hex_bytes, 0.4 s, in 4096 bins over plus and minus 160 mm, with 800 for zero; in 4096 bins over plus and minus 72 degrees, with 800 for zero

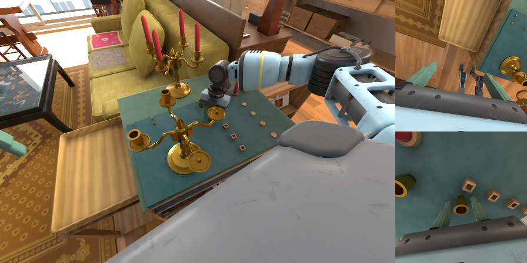R 62 495 435, -9 98 -18, 89 0 -45, 44. L -369 223 93, 0 100 0, 85 0 53, 110. Base. Head -32 54. Camera 529, 0 81 59, 100 0 0

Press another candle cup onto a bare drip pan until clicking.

7FD7FD7F9800800800D17800800800800800800000800800800800800
